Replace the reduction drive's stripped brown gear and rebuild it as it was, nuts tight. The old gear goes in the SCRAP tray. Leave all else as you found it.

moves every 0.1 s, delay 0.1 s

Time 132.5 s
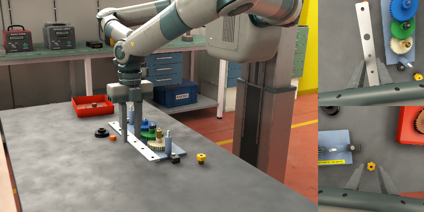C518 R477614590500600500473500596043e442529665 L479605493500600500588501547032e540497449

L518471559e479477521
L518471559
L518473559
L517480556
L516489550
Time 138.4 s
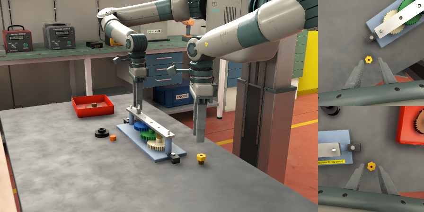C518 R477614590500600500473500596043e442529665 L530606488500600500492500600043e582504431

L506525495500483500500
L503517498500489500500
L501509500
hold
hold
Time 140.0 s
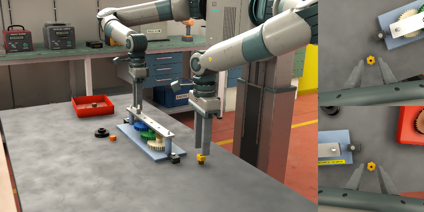C518 R477614590500600500473500596043e442529665 L532614486500600500473500596043e585511430

R501518501 L500517501
R501512501
L501505500
L501501500499499500500
hold
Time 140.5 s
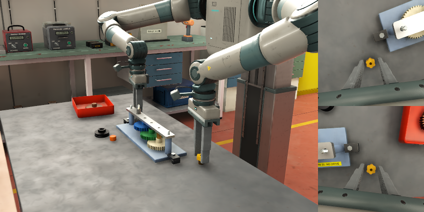C518 R477621590500600500473500596043e443533665 L532620486500600500472500596043e583515431

hold
hold
hold
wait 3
R500500501500500500460 L501499501500500500460
R500500501500500500460 L501499501500500500460
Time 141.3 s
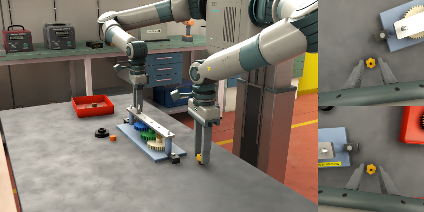C518 R477621590500600500473500596043e443533665 L532621486500600499471501596043e583515431

R500500501500500500466 L501499501500500501469
hold
R501496501 L500494501500501500500
R501488501500501500500 L499486501500502500500e498489500
R501477499500503500500 L494473503500504500500
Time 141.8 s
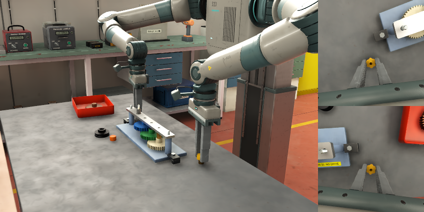C518 R477621590500600500473500596027e443533665 L532620486500600500472500596027e583515431

R500466496500505500500 L488462507500507500500
R499459489500507500500e493475489 L477455513500509500500
R497455480500508500500e492473479 L465454518500511500500
R495458469500509500500e491474469 L455459523500512500500
R493465458500509500500 L450465525500512500500
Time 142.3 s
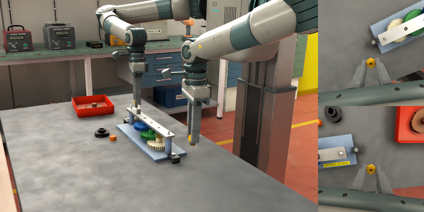C518 R477606586500600500481500598027e441526662 L523604490499600500483500598027e578506432

R492473452500509500500 L454475523500510500500
R492480449500509500500 L465486519500507500500
R494487456499507500500 L477495513
R496495467
R498501480
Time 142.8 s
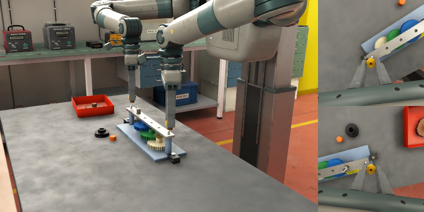C518 R473597567500600500493500600027e438520645 L508597498500600500494500600027e560500438

R500502490
hold
hold
L500499501
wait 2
R500502501 L501502501
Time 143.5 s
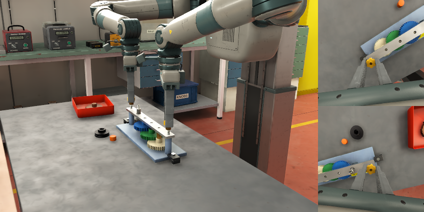C518 R473598563500600500494500600027e439520640 L507597498500600500494500600027e559500438

R500506501 L501506501e497501501
R500508501 L501508501
R501509500 L501508501
L501506500
hold
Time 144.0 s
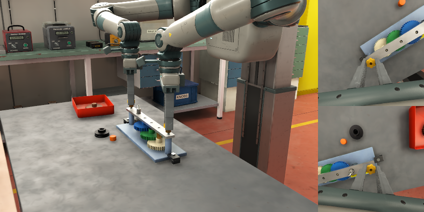C518 R473600563500600500493500600027e439522640 L507600498500600500494500600027e558500438

R501501501
hold
hold
R501501501500516500500 L501500501500515500500
R500501501500532500500 L501500501500531500500
R500501501500550500500e501506500 L501500501500548500500
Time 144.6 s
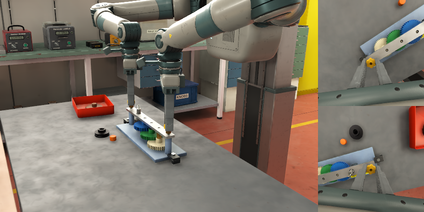C518 R473601563500600500497500600027e439522640 L507600498500600500497500600027e558501438

R500501501500560500500 L501500501500559500500
R500501501500567500500 L501500501499565500500e495492503
R501501501500569500500 L501500501499568500500
R501501501500570500500 L501500501499569499500
R501501501500571500500 L501500501499569499500
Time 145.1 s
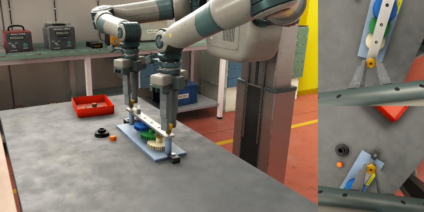C518 R473601563500600500570500571027e439525641 L507600498500600500569500572027e557499439

R501501501500571500500 L501500501499569500500e496494503
R501501501500571500500e502513501 L501500501500569500500
R501501501500571500500 L501500501500569500500
R501501501500571500500 L501500501499568500500
R501501501500571500500 L501500501499568500500
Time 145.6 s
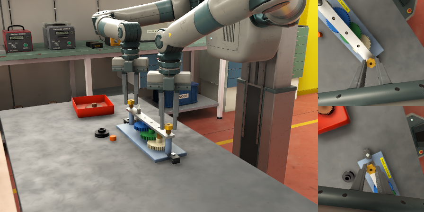C518 R473601563500600500598500480027e440531641 L507600498500600500598500483027e557496440

R501501501499570500500 L501500501499569500500e494494504
R501501501499570500500 L501500501499569499500
R501501501500571500500e503513501 L501500501499569499500
R501501501500571500500 L501500501499568499500
R501501501499570500500 L501500501499567500500e495494504
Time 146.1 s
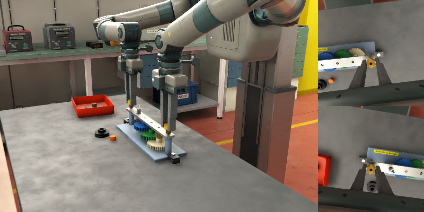C518 R473601563500600500537500407027e441536642 L507600498500600500541500409027e555494440

R501501501499564500500 L501500501499562500500
R501501501499555500500 L501500501499554500500
R501501501500537500500 L501500501499536500500
R501501501500520500500 L501500500499520500500
hold
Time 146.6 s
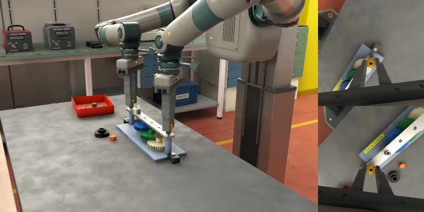C518 R473601563500600500456500410027e443541642 L507600498500600501462500408027e555492441

hold
L501500500499500500500
hold
R501499501 L501499501500500500500
hold
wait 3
